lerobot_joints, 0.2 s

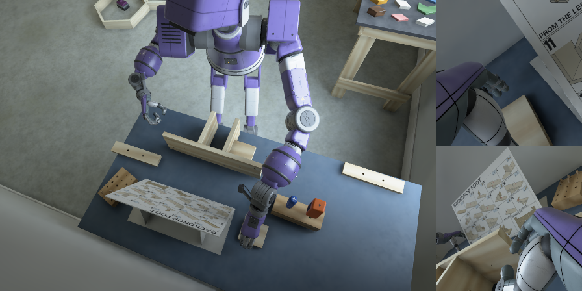R joints -25 21 36 118 123 -52 -12, 275 -277 124, 29 92 -26, 95 -30 0, 11, tips 18 29 106, 18 65 107, 6 44 74, -10 41 66. L joints 90 23 -72 54 54 -46 20, 696 134 50, 0 0 -100, -97 25 0, 96, tips 15 12 123, 21 -106 124, 4 -106 126, -13 -107 121. Torso joints 424. Base. Camera 853 126 1194, -40 -12 -91, -13 99 -8
{"right_j1.pos": -25.0, "right_j2.pos": 21.1, "right_j3.pos": 36.0, "right_j4.pos": 118.2, "right_j5.pos": 122.9, "right_j6.pos": -51.9, "right_j7.pos": -12.3, "right_grip.pos": 11, "right_thumb_x.pos": 17.9, "right_thumb_y.pos": 28.7, "right_thumb_z.pos": 106.3, "right_index_x.pos": 17.6, "right_index_y.pos": 65.1, "right_index_z.pos": 107.3, "right_middle_x.pos": 6.4, "right_middle_y.pos": 43.7, "right_middle_z.pos": 74.0, "right_ring_x.pos": -9.9, "right_ring_y.pos": 40.5, "right_ring_z.pos": 65.8, "left_j1.pos": 90.2, "left_j2.pos": 22.7, "left_j3.pos": -72.1, "left_j4.pos": 53.5, "left_j5.pos": 54.4, "left_j6.pos": -45.6, "left_j7.pos": 19.9, "left_grip.pos": 100, "left_thumb_x.pos": 15.0, "left_thumb_y.pos": 11.9, "left_thumb_z.pos": 123.1, "left_index_x.pos": 21.2, "left_index_y.pos": -105.8, "left_index_z.pos": 124.2, "left_middle_x.pos": 4.2, "left_middle_y.pos": -106.1, "left_middle_z.pos": 125.5, "left_ring_x.pos": -12.8, "left_ring_y.pos": -107.2, "left_ring_z.pos": 121.3, "t1.pos": 423.6, "forward.pos": 0.0, "left.pos": 0.0, "turn_left.pos": 0.0}

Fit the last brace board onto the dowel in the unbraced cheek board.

{"right_j1.pos": -25.0, "right_j2.pos": 21.1, "right_j3.pos": 36.0, "right_j4.pos": 118.2, "right_j5.pos": 122.9, "right_j6.pos": -51.9, "right_j7.pos": -12.3, "right_grip.pos": 11, "right_thumb_x.pos": 17.9, "right_thumb_y.pos": 28.1, "right_thumb_z.pos": 106.6, "right_index_x.pos": 17.6, "right_index_y.pos": 65.0, "right_index_z.pos": 107.2, "right_middle_x.pos": 6.3, "right_middle_y.pos": 44.0, "right_middle_z.pos": 73.5, "right_ring_x.pos": -9.9, "right_ring_y.pos": 40.5, "right_ring_z.pos": 65.9, "left_j1.pos": 90.2, "left_j2.pos": 22.7, "left_j3.pos": -72.0, "left_j4.pos": 53.3, "left_j5.pos": 54.5, "left_j6.pos": -45.5, "left_j7.pos": 19.7, "left_grip.pos": 100, "left_thumb_x.pos": 15.0, "left_thumb_y.pos": 11.9, "left_thumb_z.pos": 123.5, "left_index_x.pos": 21.1, "left_index_y.pos": -105.3, "left_index_z.pos": 124.9, "left_middle_x.pos": 4.3, "left_middle_y.pos": -106.3, "left_middle_z.pos": 125.5, "left_ring_x.pos": -12.7, "left_ring_y.pos": -106.3, "left_ring_z.pos": 121.6, "t1.pos": 423.6, "forward.pos": 0.0, "left.pos": 0.0, "turn_left.pos": 0.0}
